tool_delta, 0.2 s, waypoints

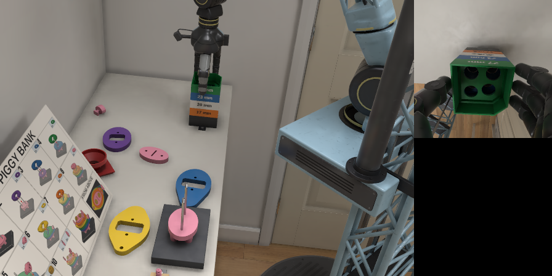R 41 714 1388, 0 100 0, 9 0 100, 97, tips 0 -63 176, 30 58 178, 0 58 178, -30 58 178. Camera 866, 4 56 83, 100 -7 0

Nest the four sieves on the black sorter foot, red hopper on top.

R500499490500500500511t500498500i500504500m500504499r500505499
